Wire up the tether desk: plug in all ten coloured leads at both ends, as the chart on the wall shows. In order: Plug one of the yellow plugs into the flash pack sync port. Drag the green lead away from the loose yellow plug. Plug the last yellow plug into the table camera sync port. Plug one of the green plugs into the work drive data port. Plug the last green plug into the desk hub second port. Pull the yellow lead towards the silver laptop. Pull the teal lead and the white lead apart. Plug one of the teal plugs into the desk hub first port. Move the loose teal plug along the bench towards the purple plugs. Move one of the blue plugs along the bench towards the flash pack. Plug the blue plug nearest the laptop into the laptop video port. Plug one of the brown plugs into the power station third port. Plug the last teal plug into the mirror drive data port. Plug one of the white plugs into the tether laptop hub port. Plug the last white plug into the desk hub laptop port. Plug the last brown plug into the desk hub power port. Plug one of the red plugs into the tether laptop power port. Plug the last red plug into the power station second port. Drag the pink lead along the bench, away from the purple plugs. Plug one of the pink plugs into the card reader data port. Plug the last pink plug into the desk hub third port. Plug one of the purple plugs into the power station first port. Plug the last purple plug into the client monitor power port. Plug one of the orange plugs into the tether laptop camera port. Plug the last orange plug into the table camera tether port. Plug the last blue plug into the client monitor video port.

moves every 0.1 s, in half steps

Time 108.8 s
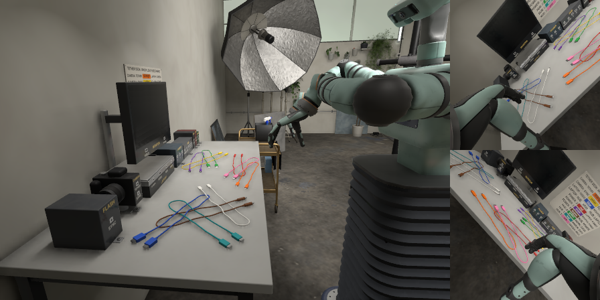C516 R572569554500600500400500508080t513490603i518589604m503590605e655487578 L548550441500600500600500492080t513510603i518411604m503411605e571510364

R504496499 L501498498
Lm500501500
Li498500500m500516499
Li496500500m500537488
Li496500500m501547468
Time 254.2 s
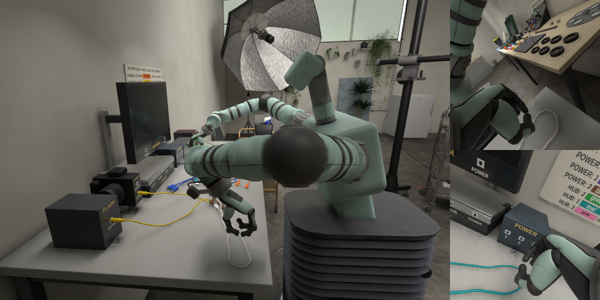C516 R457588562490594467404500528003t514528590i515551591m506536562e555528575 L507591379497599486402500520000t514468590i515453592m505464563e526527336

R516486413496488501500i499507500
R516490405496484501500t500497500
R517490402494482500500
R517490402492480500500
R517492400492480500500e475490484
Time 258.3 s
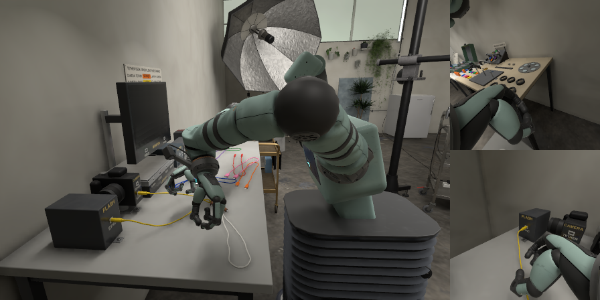C516 R464584422512574434402499481014t514520590i514558591m506536562e511534521 L486570358467587463425500566000t514468590i515453592m505464563e531510342

B500495500
B500485500
B500475500
B500465500
B500457500
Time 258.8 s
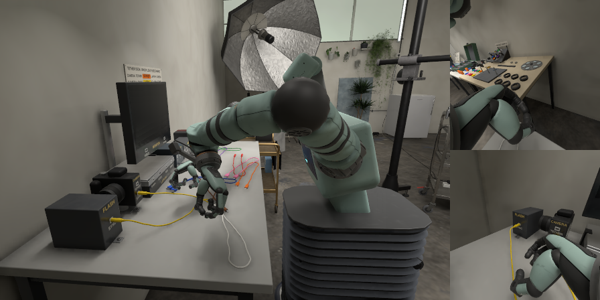C516 R465584435512574434402499481014t514520590i514558591m506536562e512534532 L487571370467587463425500566000t514468590i515453592m505464563e531510352

B501449501
B501443501
B500439500
B500436500
B500434500
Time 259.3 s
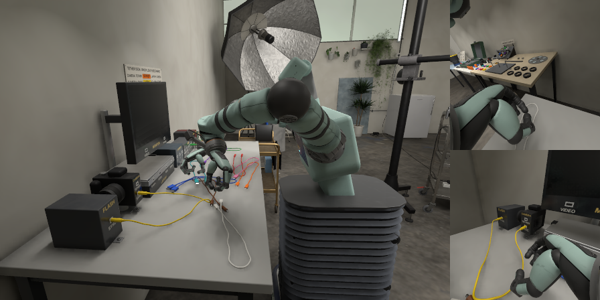C516 R469584468513574434402499480014t514520590i514558591m506536562e515534564 L491570403467587462425500566000t514468590i515453592m505464563e535510384

B500435500
B501438500
B501442500
B500447501
B500454501
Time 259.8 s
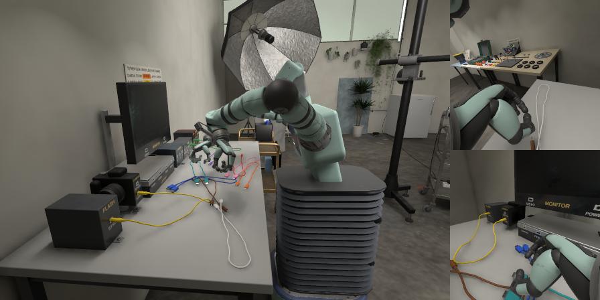C516 R472584500513574434402499480014t514520590i514558591m506536562e518534597 L494570436467587462424500565000t514468590i515453592m505464563e539510417

B500463500
B500472500
B500482500
hold
hold
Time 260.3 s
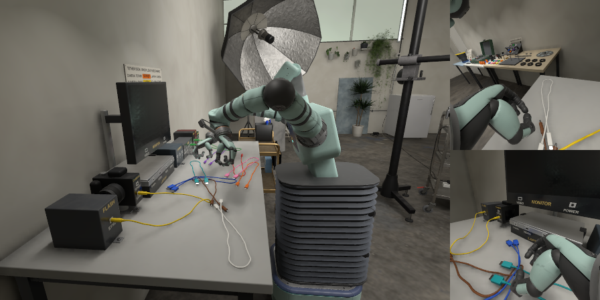C516 R473584511513574434402499480014t514520590i514558591m506536562e519534610 L495570447467586462424500566000t514468590i515453592m505464563e540510430

hold
hold
hold
hold
hold
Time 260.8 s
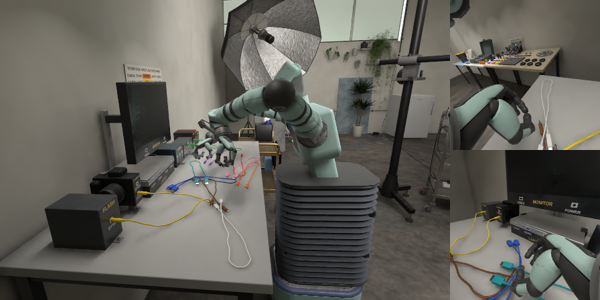C516 R473584510513574434402499480014t514520590i514558591m506536562e519534610 L495570446467587462424500566000t514468590i515453592m505464563e540510430

hold
R506516492
R508534483
R507538481500502500500
R508534483499502498500
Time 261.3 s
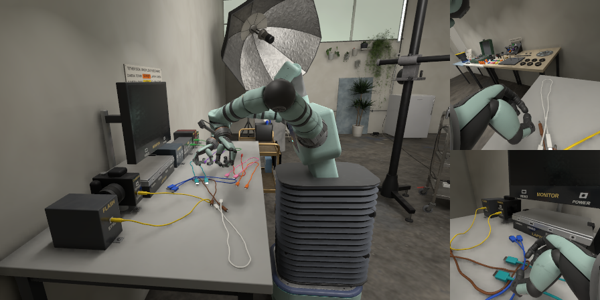C516 R474591506513574434402500481014t514520590i514558591m506536562e518539607 L495571446467587462424500566000t514468590i515453592m505464563e540510430

R508522490
R507510496
R504504499
hold
hold
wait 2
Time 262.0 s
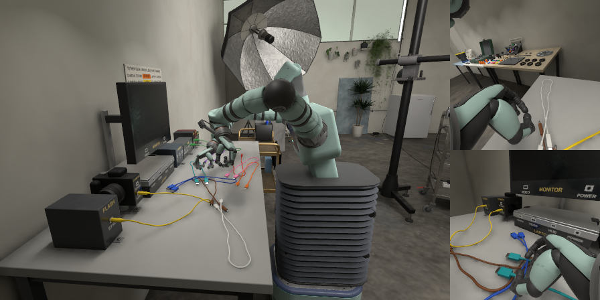C516 R474594505513574434402500481014t514520590i514558591m506536562e517542605 L495571446467587462424500566000t514468590i515453592m505464563e540510430

hold
hold
R503498505
hold
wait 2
R504504493501496502500
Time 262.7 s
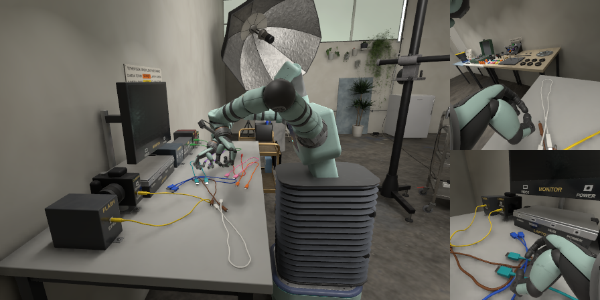C516 R474595505513574434402500481014t514520590i514558591m506536562e518542606 L495570446467587462424500566000t514468590i515453592m505464563e540510430

R508514483501494502500
R512524474500494500500
R512528468500496500500
R513524470
R509518479
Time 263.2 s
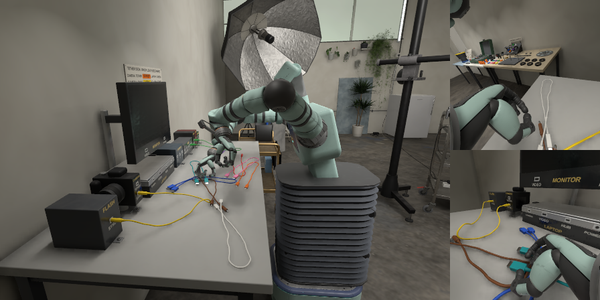C516 R477602497516575435403500476014t514520590i514558591m506536562e517548599 L495571446467587462424500566000t514468590i515453592m505464563e540510430

R506518490
R504518499
R505512503
R502506501
hold
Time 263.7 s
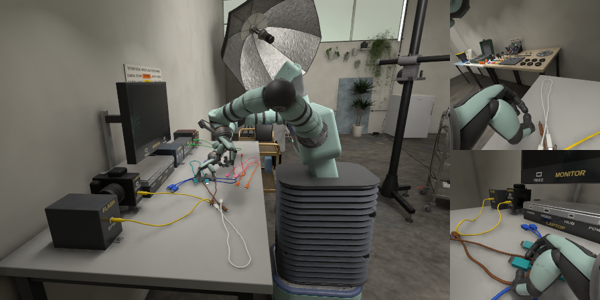C516 R477605497515575435403499477014t514520590i514558591m506536562e517551597 L495570446467587462424500566000t514468590i515453592m505464563e540510430

Rm499500501
hold
Ri499501501
Rt499499500m500501501
hold
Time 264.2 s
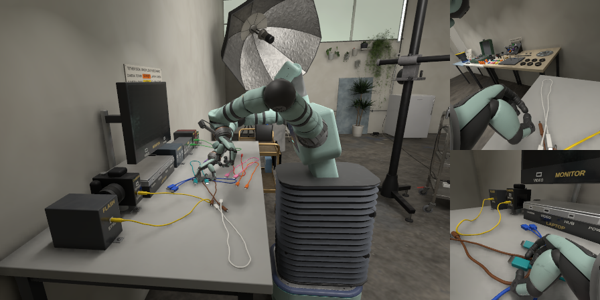C516 R477606497515575435403499477014t514520590i514558591m505536562e517552597 L495570446467587462424500566000t514468590i515453592m505464563e540510430

hold
R506490500t500500501
R510484499499502498500i500502501
R510494499i500501501
R506508500i500499500
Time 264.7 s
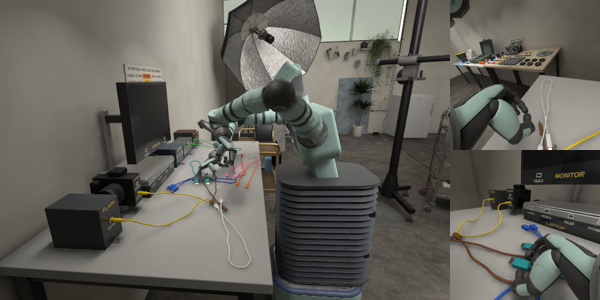C516 R478605496515574435403500478016t514520591i514560592m505537563e517551598 L495571446467587462424500566000t514468590i515453592m505464563e540510430

R504510501
R503508503t500500499
Rm500499500
Ri500499500
hold
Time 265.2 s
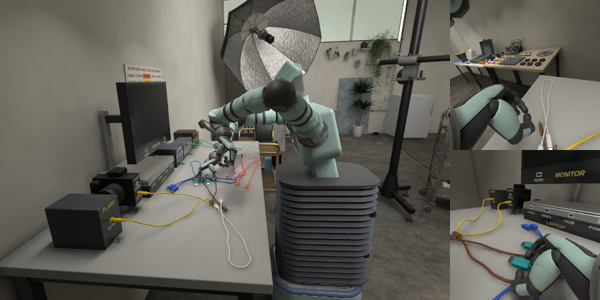C516 R478606496515575435403499478015t515520590i515559591m505536563e517552598 L495570446467587462424500566000t514468590i515453592m505464563e540510430

Rm501500499
hold
hold
Ri499499500
Rt499503500i499497500
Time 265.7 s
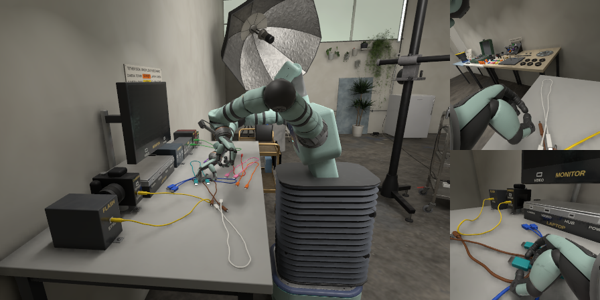C516 R478606496515575435403499477015t515520590i514559591m505537562e517552597 L495571446467587462424500566000t514468590i515453592m505464563e540510430

Rt500505500i500495500
Ri500498500
Ri500501500
Rm500500501
Rt500502500
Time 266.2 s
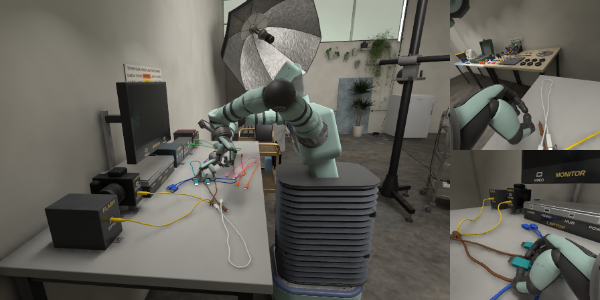C516 R478606496515575435403499477011t515524590i515558591m505537562e517552598 L495570446467587462424500566000t514468590i515453592m505464563e540510430

R504504501t500503500
hold
Rt500503500
hold
hold
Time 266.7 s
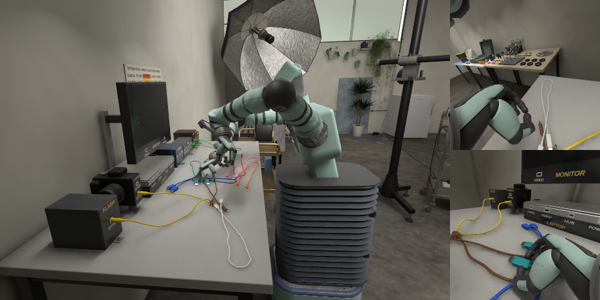C516 R478606496515575435403499477009t515526591i515558591m505537563e517552597 L495570446467587462424500566000t514468590i515453592m505464563e540510430

hold
Rt499502500
hold
hold
hold
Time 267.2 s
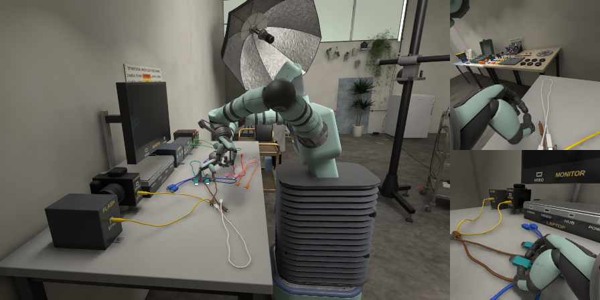C516 R478606496515575435403499478008t515527591i515558591m505537563e517552597 L495570446467587462424500566000t514468590i515453592m505464563e540510430

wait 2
Rt500502498i500497500m500500499
Rt501511493i502488496m500500497
Rt502519487i503480490
Rt503520487i504480489m500500497
hold
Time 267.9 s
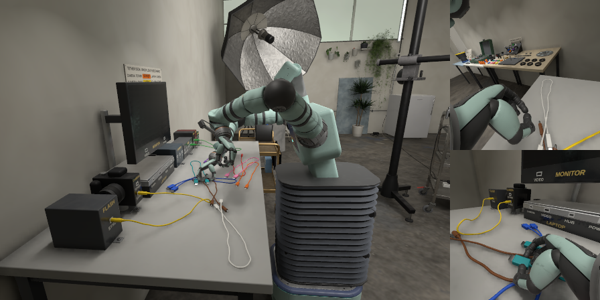C516 R478606496515575435403500478004t515529590i518554590m505538560e517552597 L495570446467587462424500566000t514468590i515453592m505464563e540510430

Rt503521486i501481488
Ri503480488m500500497
Rt503522485i504479487
hold
hold
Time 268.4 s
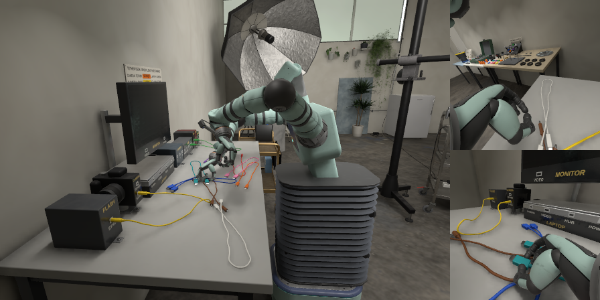C516 R478606496515575435403500478004t515529590i515555591m505539558e517552597 L495570446467587462424500566000t514468590i515453592m505464563e540510430

Rt503523484m500500498
hold
hold
Ri504478486m500500498
hold
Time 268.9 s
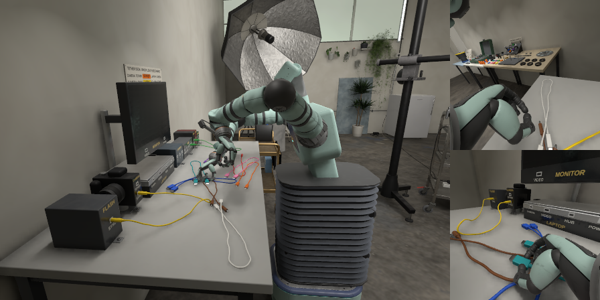C516 R478606496515574435403500478005t515529591i515555591m505539557e517552597 L495570446467587462424500566000t514468590i515453592m505464563e540510430

R504502501
R504492501
R504476501499502498500
R505448503499512498500
R503424505500522500500m501500498
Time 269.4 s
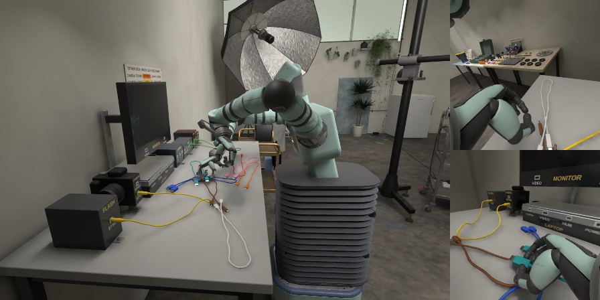C516 R478600496513574434402501482005t515529591i515554591m505539555e517548598 L495571446467587462424500566000t514468590i515453592m505464563e540510430

R504428515498528501500
R505444528498532501500
R505460540500536500500m500499499
R503472549500536500500
R502484555500534500500
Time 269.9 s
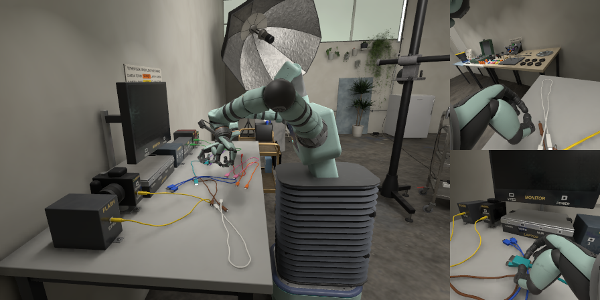C516 R478587505492574433401500513004t515529591i515554591m506538553e518539603 L495570446467587462424500566000t514468590i515453592m505464563e540510430

R503490557500534500500
R503494557500536500500
R503498557500536500500e505476511
R503498557500534500500e508462500
R503498557500536500500e511452493
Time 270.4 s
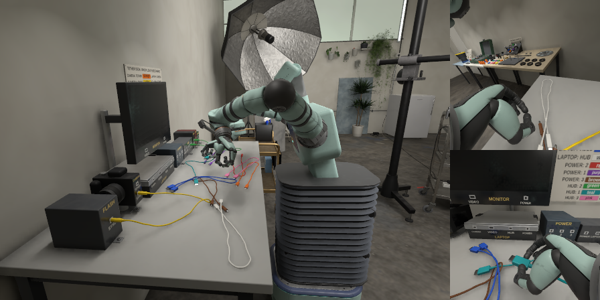C516 R477585520470573438410501544004t515529591i515554591m506538553e519531607 L495571446467587462424500565000t514468590i515453592m505464563e540510430

R503498557501536502500e513448486
R501498558502536501500e516444481
R501498558502536499500e517446477
R503498557500536500500e517454479
R501498556500536500500e515464477
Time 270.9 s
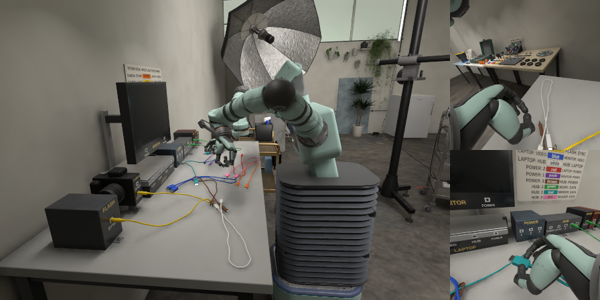C516 R477585536450572451430500572004t515529591i515554591m506538553e524516602 L495570446467587462424500565000t514468590i515453592m505464563e540510430

R501498556502536499500e510476485
R501496558502536499500e506488492
R501498558502536499500
R501498556500536500500
R501498556501536502500
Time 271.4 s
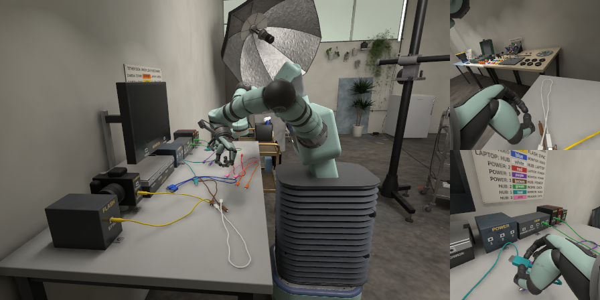C516 R477585552437572470458500591004t515529591i515554591m506538553e526511601 L495570446467587462424500566000t514468590i515453592m505464563e540510430

R501498556501536502500
R501498556502536499500
R499496556502536499500
R501496556501534502500
R500498548501528502500
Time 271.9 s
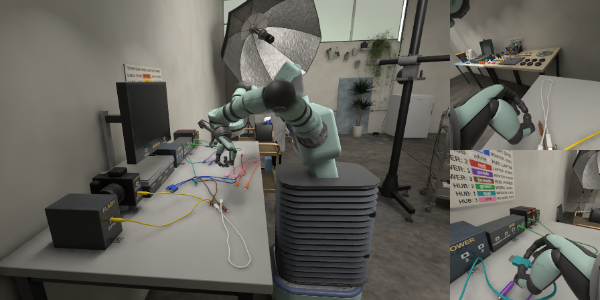C516 R476585568430571493490500600004t515529591i515554591m506538553e527511602 L495571446467587462424500566000t514468590i515453592m505464563e540510430

R500498539500520500500
R502496522500510500500
R502496508
hold
hold
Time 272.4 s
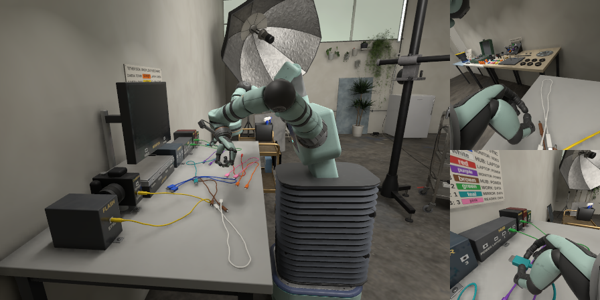C516 R476585573429571500500500600004t515529591i515554591m506538553e527511603 L495570446467587462424500566000t514468590i515453592m505464563e540510430

hold
B500499500
B500492500
B500478500
B500463500
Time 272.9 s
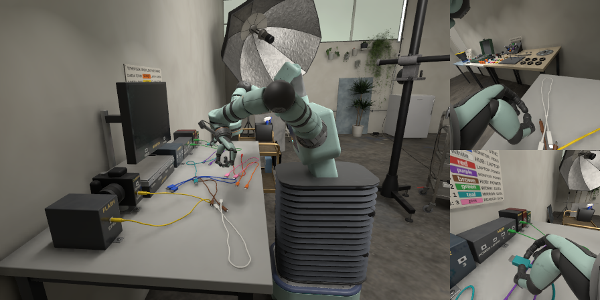C516 R476584576429571501500499600004t515529591i515554591m506538553e527511608 L495571449467587463424499565000t514468590i515453592m505464563e540510435

B500453500
B499451500
B499455500
B500465500
B500480500
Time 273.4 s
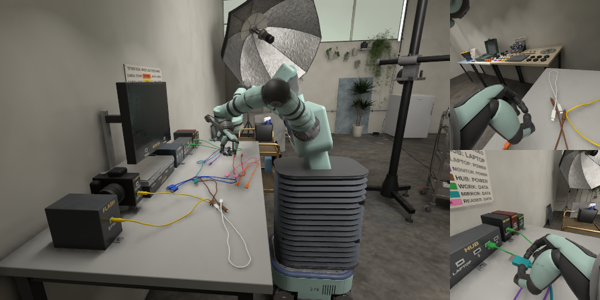C516 R479585603429570499500500600004t515529591i515554591m506538553e530511632 L498570476467586462424500566000t514468590i515453592m505464563e543510459

hold
hold
hold
hold
hold
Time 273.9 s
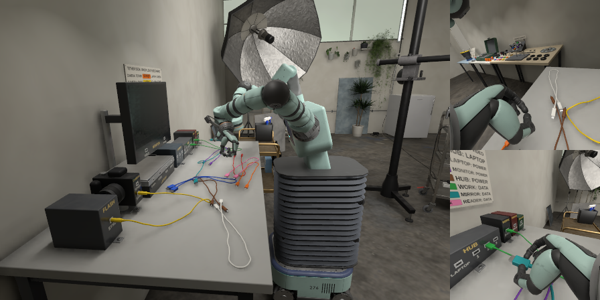C516 R479585603429571500500499600004t515529591i515554591m506538553e530511633 L498571475467587463424499565000t514468590i515453592m505464563e543510460

hold
hold
hold
hold
hold
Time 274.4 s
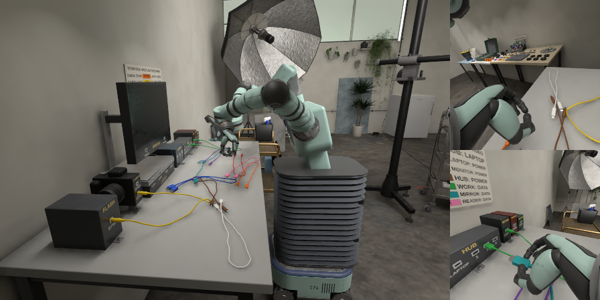C516 R479585603429571500500500600004t515529591i515554591m506538553e530511633 L498571476467587462424500566000t514468590i515453592m505464563e543510460

R485504504
R466510505
R448518508
R432524508
R426526510
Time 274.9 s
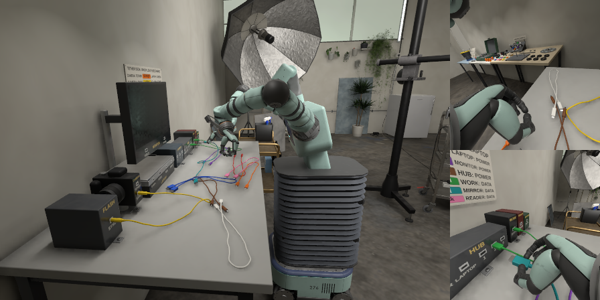C516 R467589604430571500500499600004t515529591i515554591m506538553e527517632 L498571476467587462424500566000t514468590i515453592m505464563e543510460

R428524509
R444518509
R462512506
R478504504
R490500503
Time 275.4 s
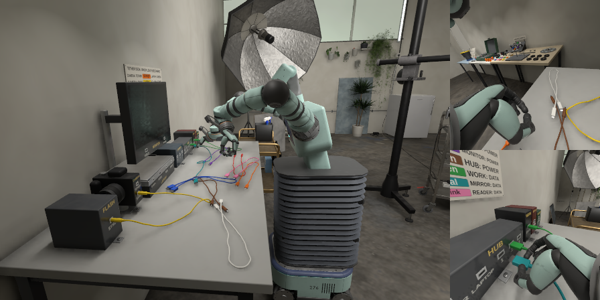C516 R453594606430571500500500600004t515529591i515554591m506538553e524526630 L498571476467587462424500566000t514468590i515453592m505464563e543510460

hold
R501498502
R501498502
hold
hold
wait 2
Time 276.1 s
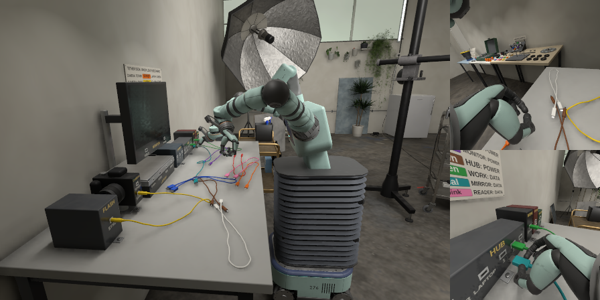C516 R452595606429571500500500600004t515529591i515554591m506538553e523526630 L498571476467587462424500566000t514468590i515453592m505464563e543510460

R494496502501506498500
R488496501501510496500
R486496502501512496500
R486496502501510496500
R490496503499506496500
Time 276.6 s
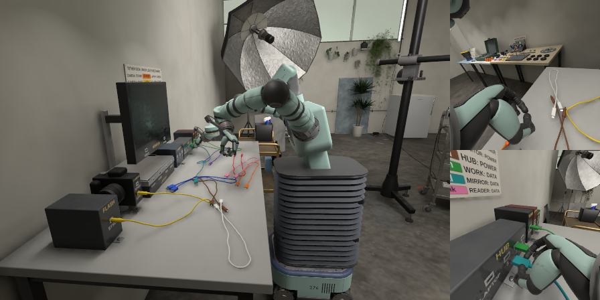C516 R449595606432573506508498600004t515529591i515554591m506538553e523529626 L498571476467587462424500566000t514468590i515453592m505464563e543510460

R497496503
R493496504
R488496503501500502500
R486498504501502502500
R485498504500502500500
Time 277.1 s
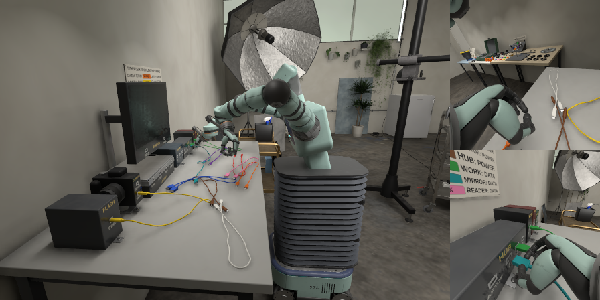C516 R448594606433573508511499599004t515529591i515554591m506538553e522530624 L499570476467587462424499566000t514468590i515453592m505464563e543510460

hold
R487502506500498500500
hold
hold
R493500504500500500500
